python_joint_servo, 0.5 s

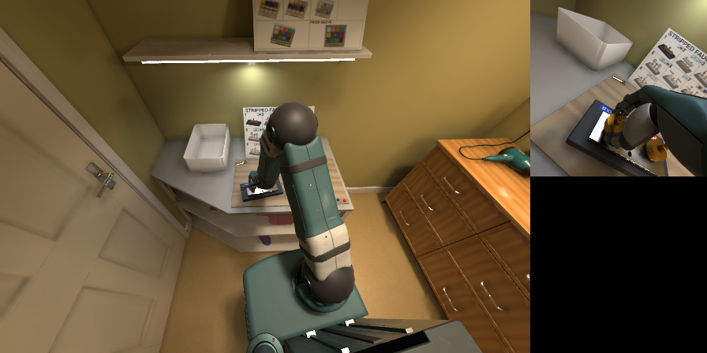R joints -10 38 127 -24 17, 542 112 72, 3 18 -98, 100 -6 2, 33, tips 15 23 125, 24 71 125, 7 71 125. Torso joints 655. Base. Head -12 52. Camera 14 157 821, 61 -13 -78, -21 -98 0
arm.servo_j([-0.178, 0.660, 2.212, -0.415, 0.297])
arm.gripper.move(0.033)
arm.move_thumb(0.015, 0.023, 0.125)
arm.move_index(0.024, 0.071, 0.125)
arm.move_middle(0.007, 0.071, 0.125)
torso.move(0.655)
base.move(0.000, 0.000, 0.000)
head.move(-0.211, 0.900)

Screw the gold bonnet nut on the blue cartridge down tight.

arm.servo_j([-0.259, 0.682, 2.273, -0.639, -0.769])
arm.gripper.move(0.040)
arm.move_thumb(0.015, 0.019, 0.125)
arm.move_index(0.023, 0.074, 0.125)
arm.move_middle(0.008, 0.074, 0.125)
